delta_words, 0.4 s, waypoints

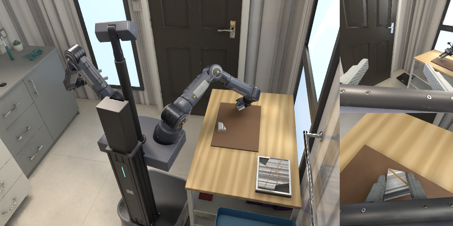R 356 1251 1548, -23 76 61, 94 0 35, 43. L -547 985 1642, 86 7 51, 52 -3 -86, 110. Base. Camera 2060, -6 64 77, 100 10 0

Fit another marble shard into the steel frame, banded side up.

R right 1 up 46 near 25 cw 11 close 10 L near 1 tipaway 0 B500500500
